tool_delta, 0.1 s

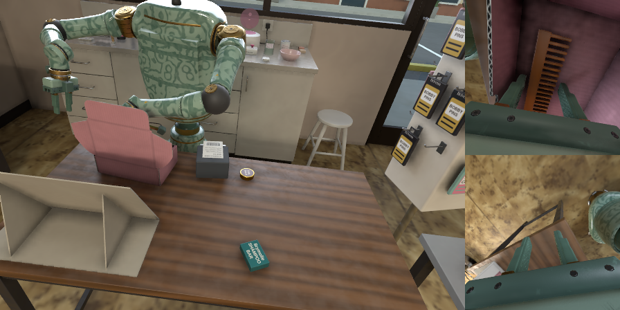R -610 535 999, -10 98 -18, 41 20 89, 40. L -295 662 890, -1 100 1, -23 1 -97, 57. Base. Camera 686, 5 57 82, 100 -8 0

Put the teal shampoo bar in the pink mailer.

R500500500 L500500494500500500505 B500500500
